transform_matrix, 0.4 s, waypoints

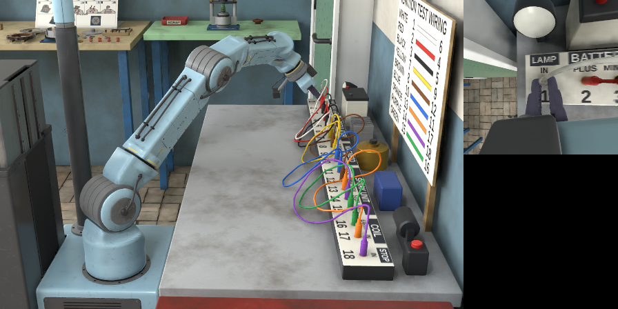R 583 507 49, 65 9 -76, 14 -99 0, 10. Base. Camera 412 -1302 597, -5 92 -38, 100 4 -1
matrix: 0.748 0.142 0.649 0.583 0.107 -0.990 0.093 0.507 0.655 -0.001 -0.755 0.049; gripper: 0.010
base: 0.000 0.000 0.000

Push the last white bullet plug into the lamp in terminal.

matrix: 0.748 0.143 0.648 0.583 0.109 -0.990 0.092 0.507 0.655 0.002 -0.756 0.051; gripper: 0.024
base: 0.000 -0.001 0.000
